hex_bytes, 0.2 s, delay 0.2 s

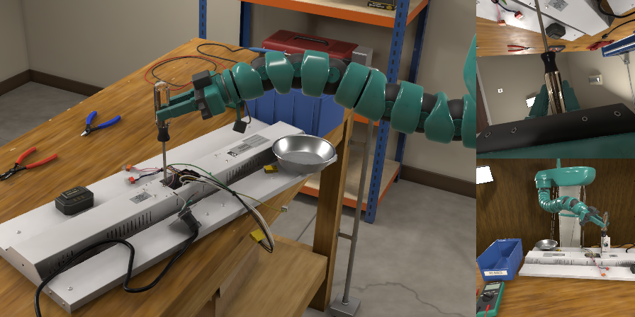R -129 582 1219, -93 36 -9, 10 1 -100, 25. Camera 808, 2 49 87, 100 -3 0

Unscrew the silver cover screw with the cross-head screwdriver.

80B7E77F6A9180090FFF2
